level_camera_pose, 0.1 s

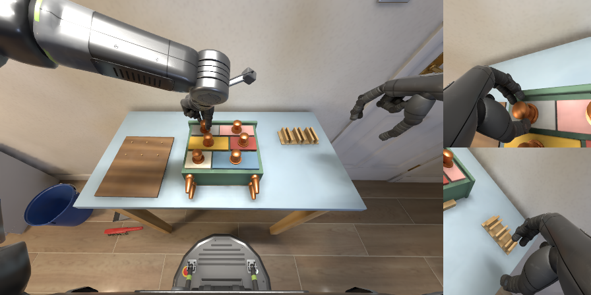R 344 239 248, 0 100 0, -33 0 94, 55, tips 15 12 125, 24 81 125, 6 82 125, -10 40 66, -22 39 59. L -56 332 355, 0 100 0, 47 0 -88, 30, tips 15 -25 125, 24 -69 125, 6 -69 125, -10 -40 66, -21 -39 59. Base. Head 0 46. Camera 469, 0 80 60, 100 0 0
R586560312500600500467500594055t500500500i500500500m500500500r500500500l500500500 L486583339500600500547500412030t500500500i500500500m500500500r500500500l500500500 B500500500 E500500

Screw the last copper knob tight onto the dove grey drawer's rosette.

Rt500499500l500501500 L486583339500600499585499447030l500500499
